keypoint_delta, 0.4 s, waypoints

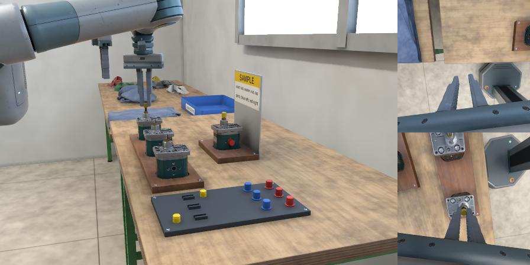R -186 223 1304, 0 100 0, -100 0 5, 14. L -383 155 1572, 0 100 0, 38 0 -92, 25. Base. Camera 368, 0 25 97, 100 1 0

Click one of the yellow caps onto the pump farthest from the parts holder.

R500503500487500501514500499 L500500500 B500500500
